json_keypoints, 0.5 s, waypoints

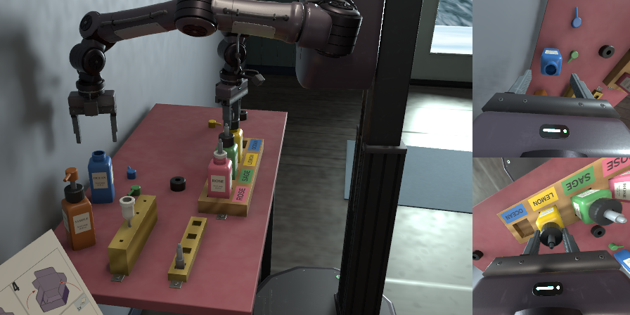R 315 -32 155, 0 0 -100, 42 91 0, 43. L 652 165 183, 0 0 -100, -98 -18 0, 79. Base. Camera 227 1405 762, 5 -89 -45, -100 -6 1
{"right": {"points": [315.6, -31.4, 275.2, 302.3, -60.3, 155.3, 328.4, -3.1, 155.1]}, "left": {"points": [652.4, 165.4, 302.8, 603.1, 156.3, 182.9, 701.0, 174.1, 182.6]}, "base": [0.0, 0.0, 0.000]}

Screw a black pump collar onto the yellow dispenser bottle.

{"right": {"points": [314.0, -32.1, 274.4, 288.1, -33.0, 154.3, 340.9, -31.0, 154.5]}, "left": {"points": [651.5, 165.0, 302.8, 602.8, 156.4, 182.6, 700.8, 173.4, 182.9]}, "base": [-0.5, 0.4, 0.000]}
